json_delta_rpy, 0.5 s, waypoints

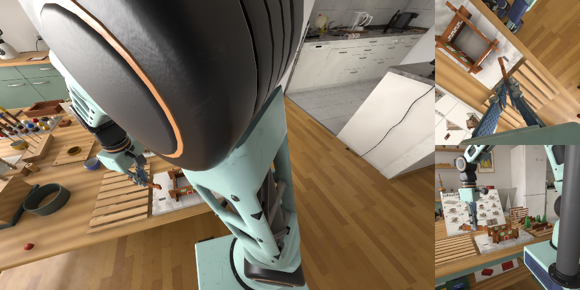R 321 323 924, 0 1 -100, -88 47 1, 7. Base. Camera -1 118 1387, 68 -15 -72, -21 -98 0

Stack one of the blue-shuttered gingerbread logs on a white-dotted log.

{"arm": {"position": {"x": 8.7, "y": -114.6, "z": 13.2}, "rotation": {"roll": -0.6, "pitch": 0.0, "yaw": -33.2}, "grip": 0.00}, "base": {"forward": -0.1, "left": 0.2, "turn_left": 0.0}}
